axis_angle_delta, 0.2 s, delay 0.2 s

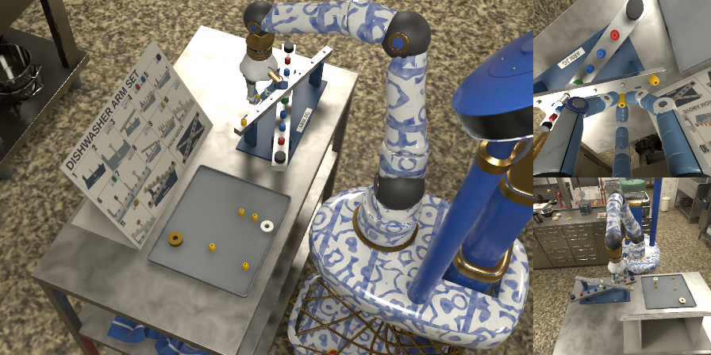R 458 -149 173, 0 0 -100, 87 49 1, 10, tips 0 -13 146, 11 7 146, -11 6 146. Base. Camera 82 837 1360, 18 -53 -83, -93 -37 3

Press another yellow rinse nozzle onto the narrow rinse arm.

position: -0.2 0.3 -0.8; rotation: 0.52 0.85 -0.03 0.9; gripper: 0.0; thumb: 0.0 1.0 -0.5; index: -1.2 -0.8 -0.7; middle: 1.1 -0.7 -0.7
base: 0.0 0.0 0.0
